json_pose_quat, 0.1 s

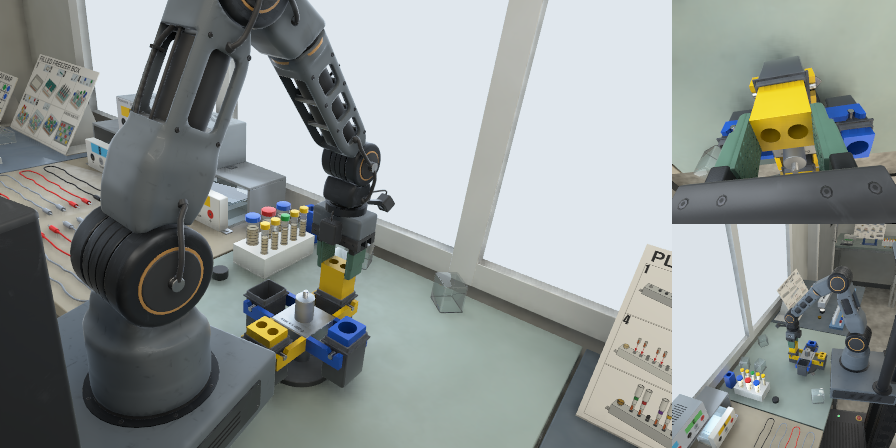R 403 -92 164, -1 0 -100, -19 -98 0, 48. Base. Camera -281 -369 591, 83 35 -43, 43 -90 9
{"arm": {"position": [0.403, -0.092, 0.164], "rotation": [0.001, 0.995, -0.097, -0.003], "gripper": 0.048}, "base": [0.000, 0.000, 0.000]}

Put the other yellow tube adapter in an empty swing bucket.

{"arm": {"position": [0.403, -0.092, 0.139], "gripper": 0.038}}
